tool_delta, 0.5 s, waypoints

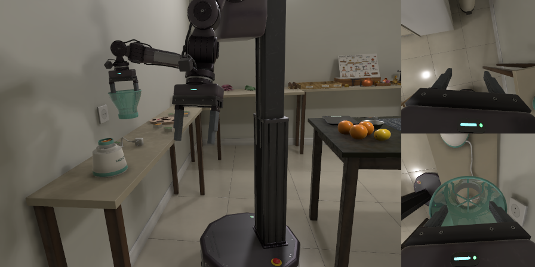R -347 133 1177, 0 100 0, -97 0 23, 100. L -25 168 582, -15 94 -31, -90 -1 43, 76. Base. Camera 383, -2 26 96, 100 6 0

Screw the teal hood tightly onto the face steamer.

R500500500500500500505 L500500500 B500499535
